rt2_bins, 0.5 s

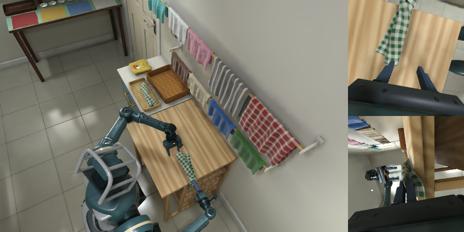R 495 -71 25, 5 100 0, 8 -1 -100, 5. L 466 151 95, 1 -26 -97, -100 1 -1, 60. Base. Camera 76 -468 1510, 30 50 -81, 88 -48 3

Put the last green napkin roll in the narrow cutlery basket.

0 131 129 128 132 196 128 245 128 128 128 128 128 128 117 128 128 128
